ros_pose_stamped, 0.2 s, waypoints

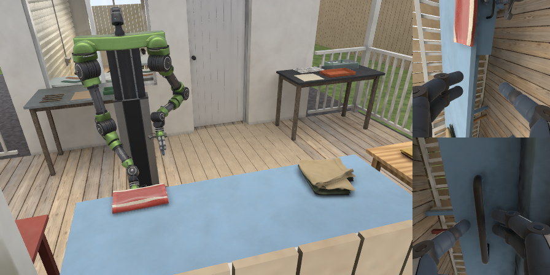R 561 -44 713, 99 0 -11, 11 0 99, 29, tips 0 -24 145, 12 22 147, -12 22 147. L 305 167 906, 85 1 -53, -53 -1 -85, 50, tips 0 34 146, 12 -33 147, -12 -33 147. Base. Camera 2031 74 1857, -87 19 -45, 24 97 -4
right_pose: {position: {x: 0.5612, y: -0.0436, z: 0.7133}, orientation: {x: 0.527, y: 0.527, z: 0.472, w: 0.471}}
right_gripper: {position: 0.0289}
right_thumb: {thumb_x: 0.0000, thumb_y: -0.0239, thumb_z: 0.1454}
right_index: {index_x: 0.0115, index_y: 0.0221, index_z: 0.1471}
right_middle: {middle_x: -0.0115, middle_y: 0.0221, middle_z: 0.1469}
left_pose: {position: {x: 0.3055, y: 0.1665, z: 0.9064}, orientation: {x: -0.623, y: 0.614, z: -0.341, w: 0.344}}
left_gripper: {position: 0.0498}
left_thumb: {thumb_x: 0.0000, thumb_y: 0.0339, thumb_z: 0.1457}
left_index: {index_x: 0.0115, index_y: -0.0330, index_z: 0.1465}
left_middle: {middle_x: -0.0115, middle_y: -0.0330, middle_z: 0.1465}
base: {forward: 0.0000, left: 0.0000, turn_left: 0.000}

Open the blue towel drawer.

right_pose: {position: {x: 0.5611, y: -0.0437, z: 0.7133}, orientation: {x: 0.527, y: 0.527, z: 0.472, w: 0.472}}
right_gripper: {position: 0.0189}
right_thumb: {thumb_x: 0.0000, thumb_y: -0.0189, thumb_z: 0.1454}
right_index: {index_x: 0.0115, index_y: 0.0161, index_z: 0.1471}
right_middle: {middle_x: -0.0115, middle_y: 0.0161, middle_z: 0.1469}
left_pose: {position: {x: 0.3053, y: 0.1665, z: 0.9065}, orientation: {x: -0.623, y: 0.614, z: -0.341, w: 0.344}}
left_gripper: {position: 0.0497}
left_thumb: {thumb_x: 0.0000, thumb_y: 0.0339, thumb_z: 0.1458}
left_index: {index_x: 0.0115, index_y: -0.0327, index_z: 0.1465}
left_middle: {middle_x: -0.0115, middle_y: -0.0328, middle_z: 0.1465}
base: {forward: 0.0001, left: 0.0000, turn_left: 0.000}
